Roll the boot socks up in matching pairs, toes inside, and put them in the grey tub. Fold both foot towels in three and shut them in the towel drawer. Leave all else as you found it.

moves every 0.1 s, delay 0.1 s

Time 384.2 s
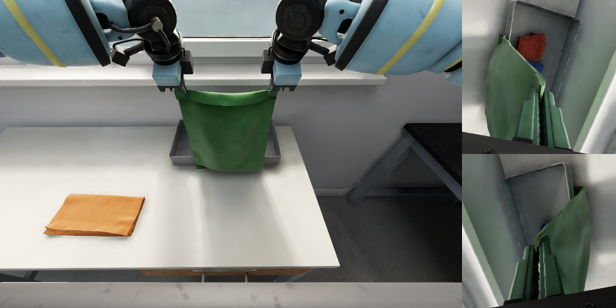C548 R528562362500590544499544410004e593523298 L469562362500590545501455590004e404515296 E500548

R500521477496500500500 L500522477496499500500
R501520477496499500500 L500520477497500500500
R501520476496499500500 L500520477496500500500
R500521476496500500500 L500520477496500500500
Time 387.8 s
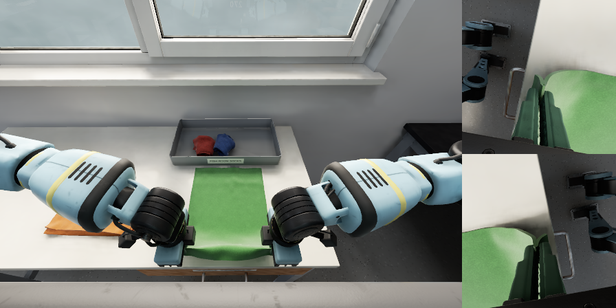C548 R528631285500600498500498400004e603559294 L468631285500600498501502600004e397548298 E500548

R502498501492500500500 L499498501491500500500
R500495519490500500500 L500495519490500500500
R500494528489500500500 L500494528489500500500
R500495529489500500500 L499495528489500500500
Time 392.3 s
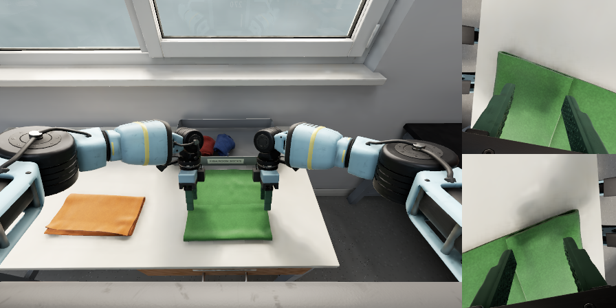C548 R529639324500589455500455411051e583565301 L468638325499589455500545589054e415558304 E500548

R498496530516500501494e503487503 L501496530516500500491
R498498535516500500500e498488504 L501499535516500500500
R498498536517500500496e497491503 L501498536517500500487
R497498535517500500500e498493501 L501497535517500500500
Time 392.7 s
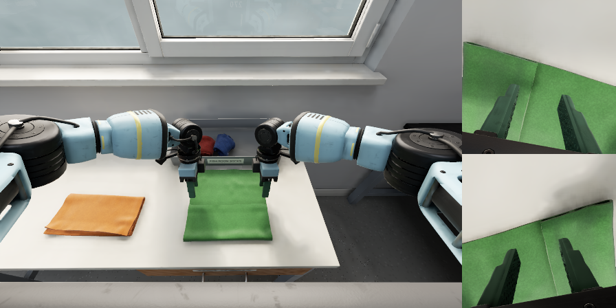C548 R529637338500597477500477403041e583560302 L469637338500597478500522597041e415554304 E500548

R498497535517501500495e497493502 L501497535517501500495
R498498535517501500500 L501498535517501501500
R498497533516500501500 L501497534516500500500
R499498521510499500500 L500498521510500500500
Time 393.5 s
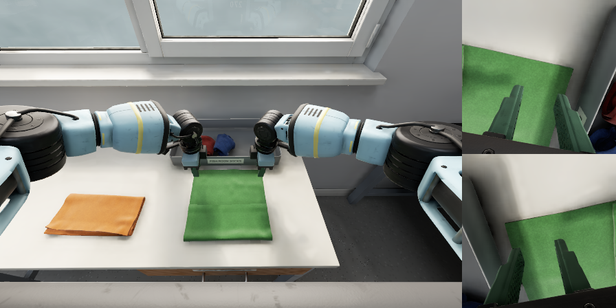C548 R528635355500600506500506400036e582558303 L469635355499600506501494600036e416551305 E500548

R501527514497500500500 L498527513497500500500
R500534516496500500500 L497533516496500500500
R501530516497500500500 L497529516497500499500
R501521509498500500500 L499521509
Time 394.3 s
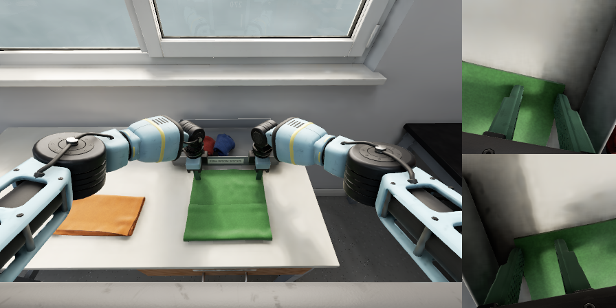C548 R528652362500600500500500400036e567569302 L468652362500600500501500600036e429565304 E500548

hold
hold
R500503499500500500495 L500503499500500500495
R500503498500500500490 L500502498500500500490
R500503497 L500502497
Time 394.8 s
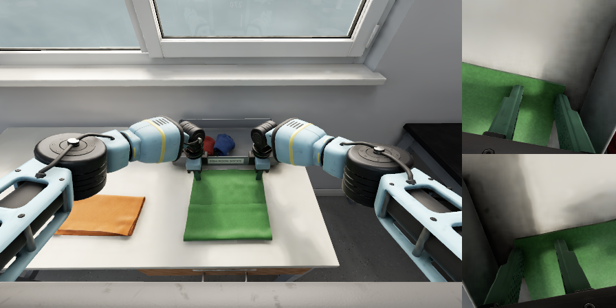C548 R528652362500600500500500400035e567570302 L468652363500600500501500600034e429565305 E500548

R501503497500500500494 L499503498499500500494
R501503497 L499502497
R501503497500500500495 L499502497500500500495
R500503497 L499503497
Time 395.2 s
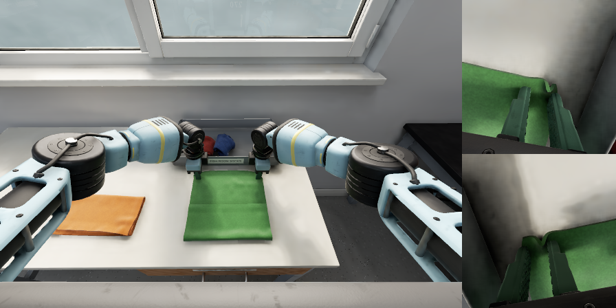C548 R528652361500600500500500400016e569569302 L468652361500600500501500600017e427565305 E500548

R501503497499500500494 L499503497500500501494
R501503496 L499502497
R501503496500500499497 L499502497499500500497
L499503497
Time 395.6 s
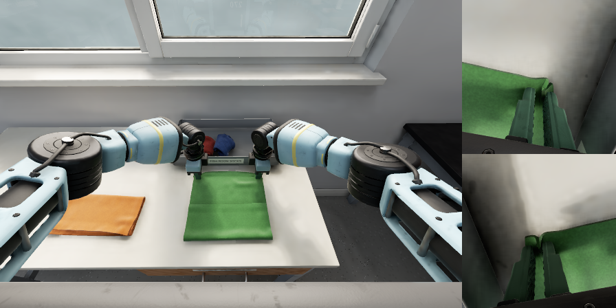C548 R528652360499600500500500400011e570569302 L468652361500600501501499600011e427564305 E500548

R501503497 L499503497
R501503497499500500500e501498501
Re500498501
hold
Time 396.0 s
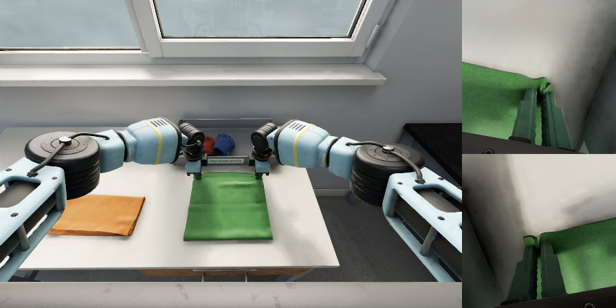C548 R528652360500600500500500400007e571568302 L468652360500600500501500600008e426564304 E500548

R501503499500500500497 L499503499500499501497
hold
hold
hold
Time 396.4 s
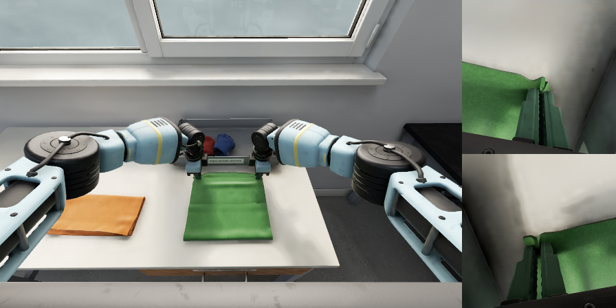C548 R528652360499600501500501400007e571568302 L468652360500600501500499600003e426564305 E500548

hold
hold
hold
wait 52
R501495497 L499490495501500500500
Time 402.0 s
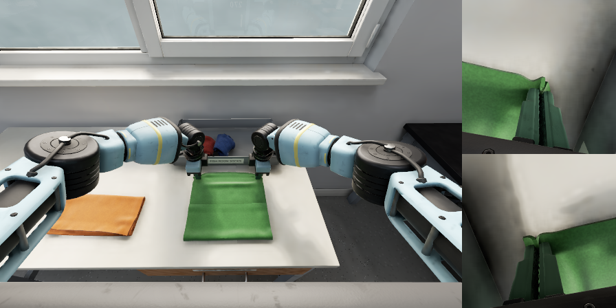C548 R528652359499600500500500400004e571568302 L468652360500600501500499600003e426564305 E500548

R501488496501500499500 L499477491503500500500
R501482496502500499500 L499471489505500500500
R501482493503500500500 L500475486506500500500e478474499
R501480489504500500500 L500478484506500500500
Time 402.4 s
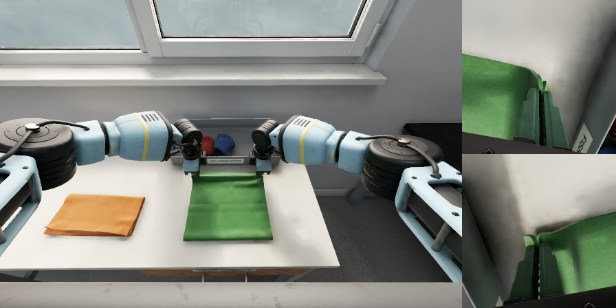C548 R528646358500600503500503400004e575565302 L468642356500600506500494600003e418557304 E500548

R501478485505500500500 L500479483506500500500
R501476483506500500500 L499481480506500500500
R501477481507500500500e523480497 L499484478506500500500
R500481478507501500500 L500487476506500501500
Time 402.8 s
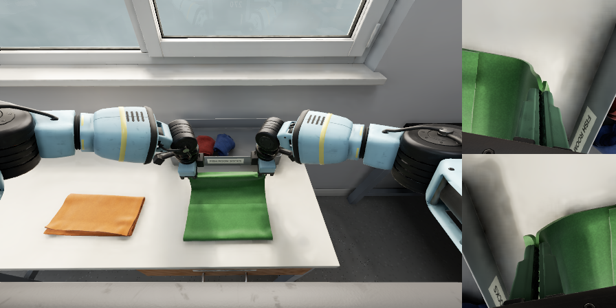C548 R528636351500599512500512401004e586558301 L468634348500599516500484599003e409547303 E500548

R501485474507500500500 L500489475507500501500
R501487472507500500500 L500492474507500500500
R500488472508500500500 L500495474508500500500
R500494471508500500500 L499499473508500500500
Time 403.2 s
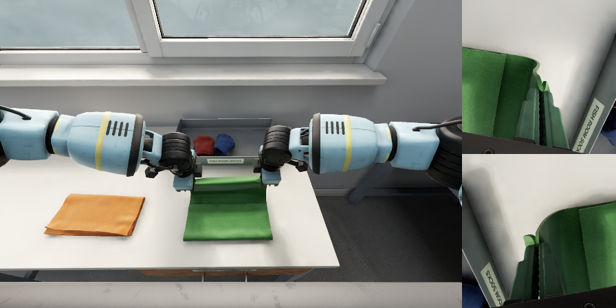C548 R528629338500597525500525403003e596551298 L468629335500596529500471596003e402542300 E500548

R501500470509500500500 L500502473508500500500
R501502470509500500500e507502496 L500504473508500501500e498504499
R501504470509500500500e504504497 L500507474508500501500e501507500
R500509472508500500500 L500512475507500500500e502513500
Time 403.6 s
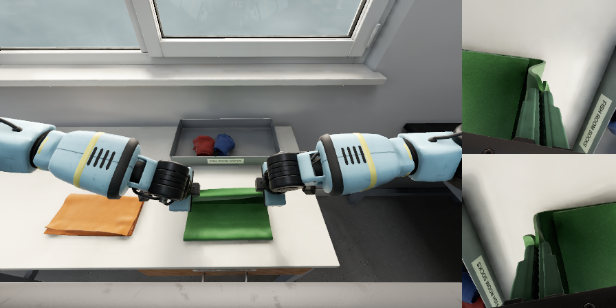C548 R528629327499593536500536407003e600552297 L468630325500592539501461592003e400543299 E500548

R500516474508500499500 L500516477507500500500
R500518476508500499500 L500517479507500501500
R500518477508500500500 L500517480507500500500
R501519481506500500500 L500518483505500500500
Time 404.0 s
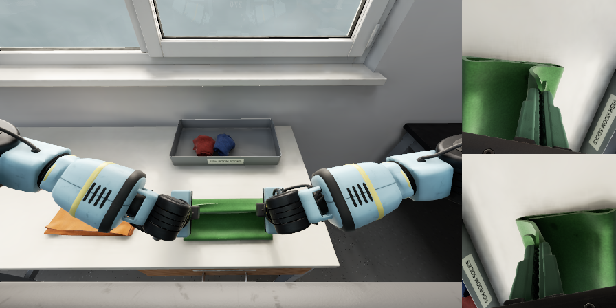C548 R528636316500588547500547412003e600558296 L468637315500587548500452587003e401550300 E500548

R501521484504500500500 L500519486504500500500
R500522486503500500500 L500521488503500500500
R500521488503500500500e493517498 L500519490503500500500
R500513493 L499512494
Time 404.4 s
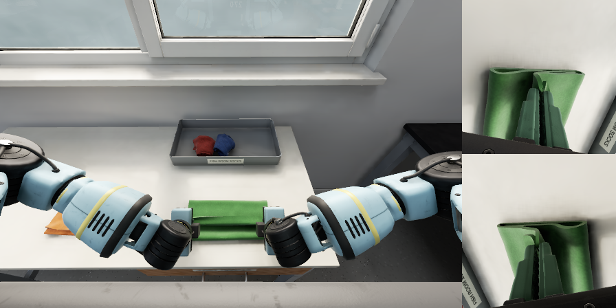C548 R528645309500585553500553415003e598567294 L468645309501585553500447585003e403560299 E500548

R500504498501500500500
L500500500
hold
hold
R500500502497501499500 L499499500497500501500e501493502
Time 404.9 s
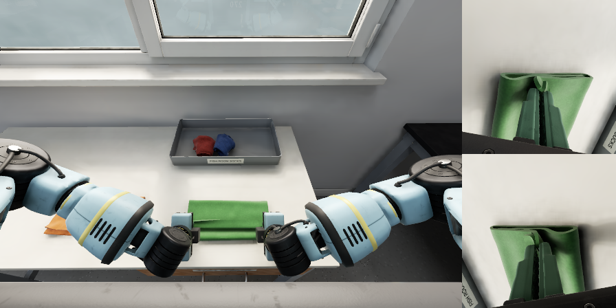C548 R528647308500584554500554416003e597570294 L468647308501584554500446584003e404563299 E500548

R500499504495501499510 L499498500495500501506
R500498504496501500505 L499497502496500500500
R501499503498500500512 L499499502498500500511
R500498503 L500498503
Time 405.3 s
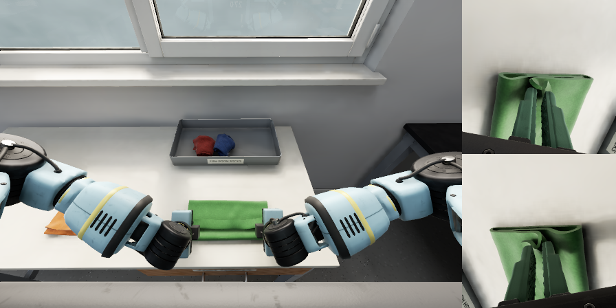C548 R528646310501587550499550413015e597568294 L468646309500587550501450587016e403560299 E500548

R500497504500500500512 L501497504500500500510
R500497505 L500497505
R500498505500500500509 L500497505500500500509
R500498504 L500497505
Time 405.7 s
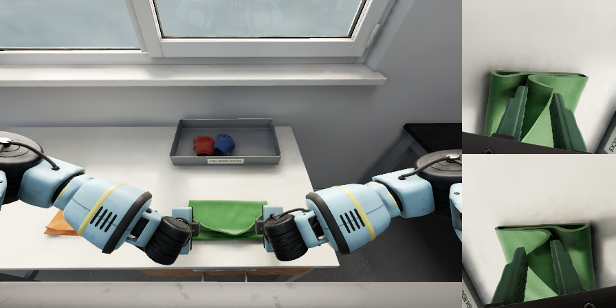C548 R528645311501587550499550413033e597567294 L468645310500587550501450587033e403559299 E500548

R500497504 L500498504
R500497499 L500498499
R500498494 L500498494
R500499491 L500498491
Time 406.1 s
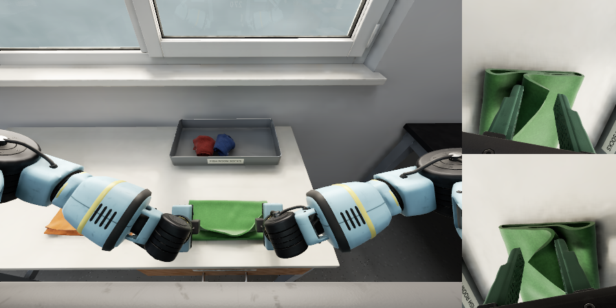C548 R528644311501587550499550413036e598566295 L468644311500587550501450587036e403558299 E500548

R500499491 L500499490
R500498491 L500499490
R500497491499500500507 L500498491499500500507
R500493492494500500500 L500493492494500500500
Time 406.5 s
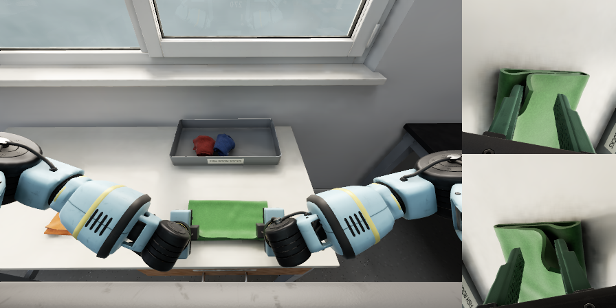C548 R528643307501587549499549413043e598567294 L468643306500587549501451587043e403559299 E500548

R500488494489500500507 L500487494489499500507e496480502
R500484495487500500500 L500484495487499500500
R501483494486500500497 L500483495486500500497
R503482491486500500500 L496482496485500500500
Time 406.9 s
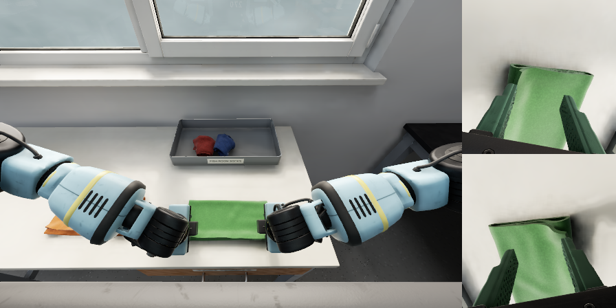C548 R528637304500594533499533406047e600560295 L468637304500594533500467594047e400550299 E500548

R505481489486500499497e508480500 L491481498486500500497
R506481488486500500500e508480499 L490481499486500500500
R507480488486500500496 L490480499486500500496
R507480488486500500500 L490480499486500500500
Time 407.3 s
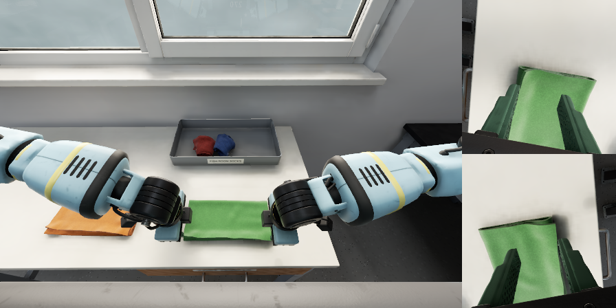C548 R531628299500599512499512401040e605552294 L464628303499599513501487599040e394541296 E500548

R506481489487500500500 L491481499487500500500
R503488493492500500500 L495488499491500500500
R501496498
L499500500
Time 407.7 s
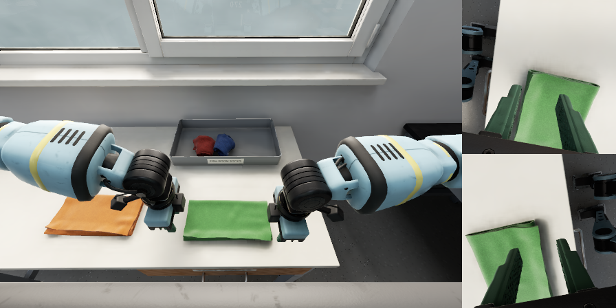C548 R532623296500600500499500400040e607549293 L461623303500600500501500600040e391538294 E500548

hold
hold
B498502500
B494507500
B489513500
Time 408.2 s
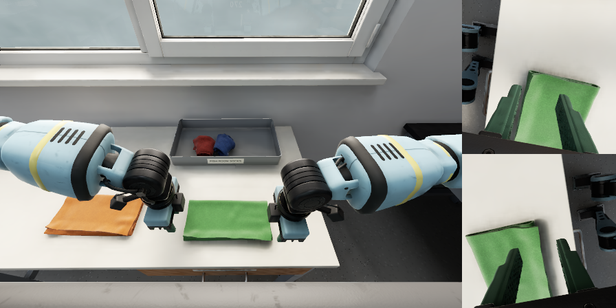C548 R532623296500600500499500400040e607549293 L461623303499600500501500600040e391538294 E500548

B484518500
B480522500
B477525500
B475529501
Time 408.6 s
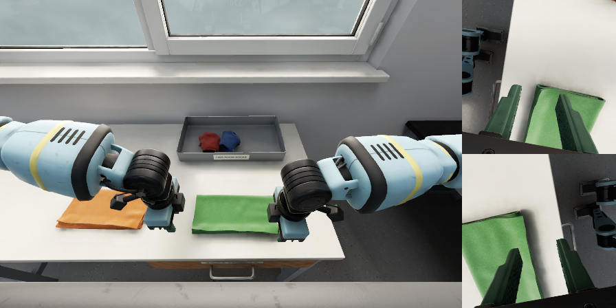C548 R532623296500600500499500400040e605549291 L461623303499600500501500600040e390538293 E500548

B472532501
B470534500
B468536500
B468537500
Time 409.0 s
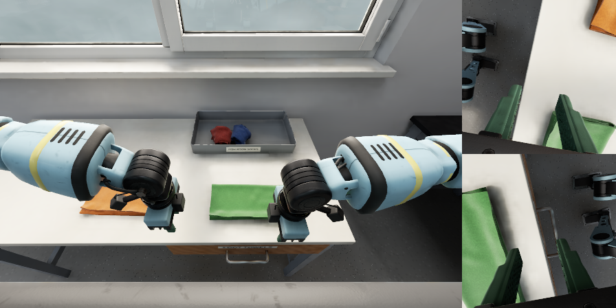C548 R532623296500600500499500400040e607549293 L461623303499600500501500600040e391538294 E500548

B467537500
B468536501
B469535501
B471533500
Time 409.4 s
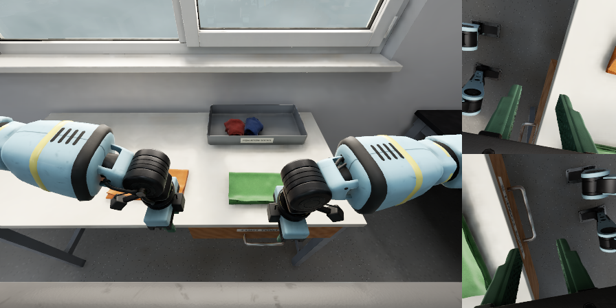C548 R532623296500600500499500400040e605549291 L461623303499600500501500600040e389538293 E500548

B473530500
B476527500
B479524500
B483520500
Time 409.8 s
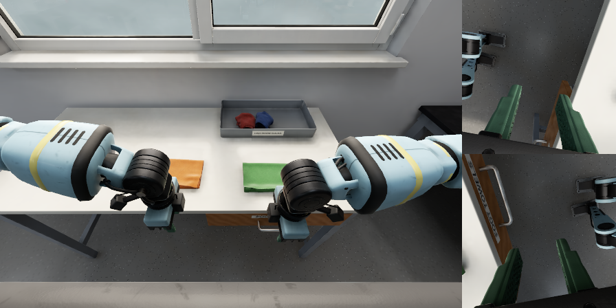C548 R532623296500600500499500400040e606549292 L461623303499600500501500600040e390538293 E500548

B487514501
B492509500
B496505500
hold
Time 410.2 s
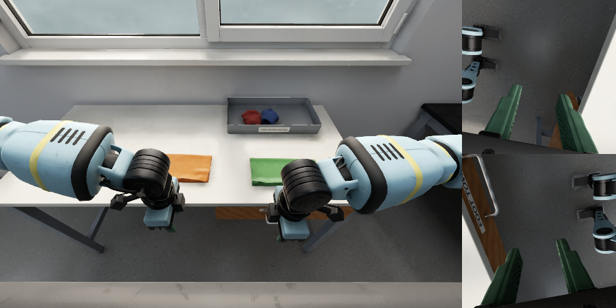C548 R532623296500600500499500400040e607549293 L461623303499600500501500600040e391538295 E500548

hold
hold
hold
hold
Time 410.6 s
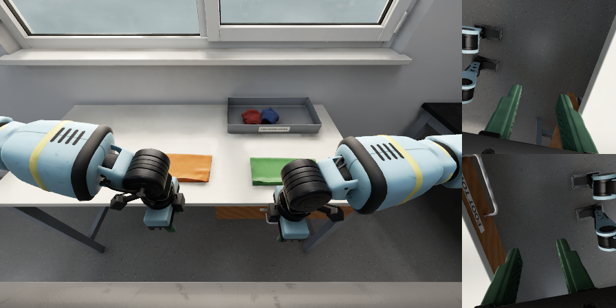C548 R532623296500600500499500400040e607549293 L461623303499600500501500600040e391538294 E500548

R506512503508500500500
R512525506515500500500
R515529506518500500500
R514528506519500500500
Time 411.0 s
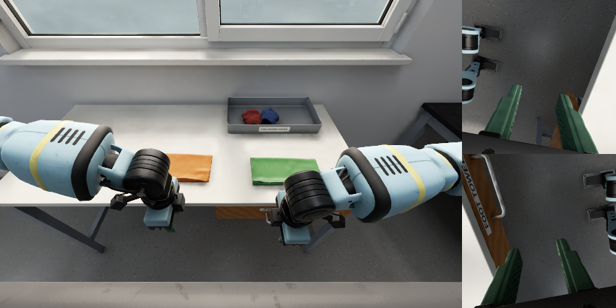C548 R536630298500599514499514401040e610554290 L461623303499600500501500600040e391538294 E500548

R514528506519500501500
R514528506518500501500
R515527507519501500500e506524489
R514527508519501500500e503524489
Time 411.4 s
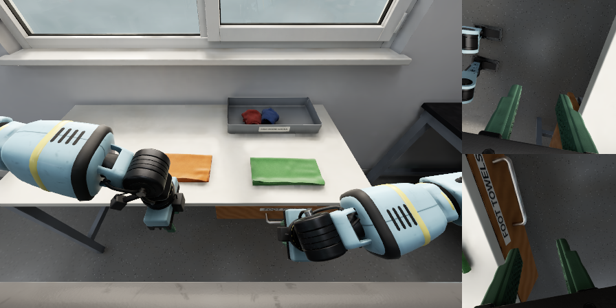C548 R542642301500591541499541409040e613565285 L461623303499600500501500600040e391538294 E500548

R513531513518500500500e501526488
R513535518518500500500e501530485
R512537521518500500500e500533483
R512535522518500500497e500535479
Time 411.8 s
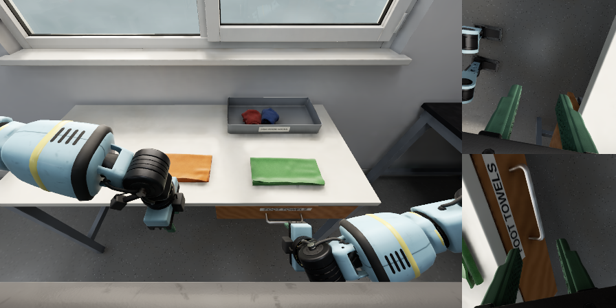C548 R547654306501579561499561421040e613574281 L461623303499600500501500600040e391538294 E500548

R512535522519500500500
R512534519517500500500
R507520512511499500500
R503507505
